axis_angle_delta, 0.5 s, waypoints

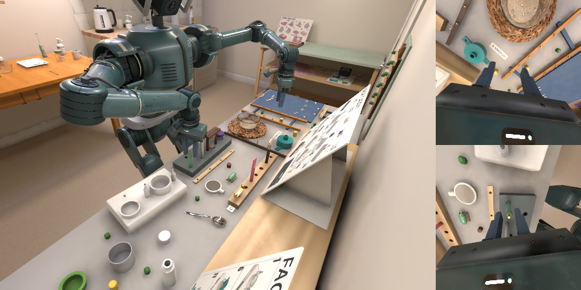R 307 -161 96, 0 0 -100, -97 -26 0, 26. L 442 323 163, 1 -1 -100, -50 86 -1, 54. Base. Camera 741 -650 605, -44 68 -59, 82 57 4

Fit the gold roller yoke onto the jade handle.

right position: 4.8 -0.3 3.7; rotation: -0.01 -0.01 1.00 16.2; gripper: 7.3
left position: 0.0 0.0 0.0
base: 0.0 0.0 0.0
